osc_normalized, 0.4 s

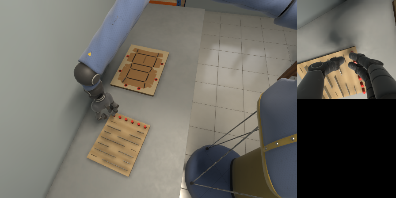R 825 -68 85, 0 0 -100, -51 -86 0, 11, tips 0 -17 177, 15 16 178, -15 16 179. Base. Camera 495 258 904, 14 -48 -86, -97 -22 -4

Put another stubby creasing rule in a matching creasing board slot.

[-0.013, 0.413, -0.118, -0.001, -0.012, 0.489, 0.86, 0.000, 0.000, 0.000, 0.000, 0.000, 0.000, 0.000, 0.000, 0.000, 0.000, 0.000, 0.000]
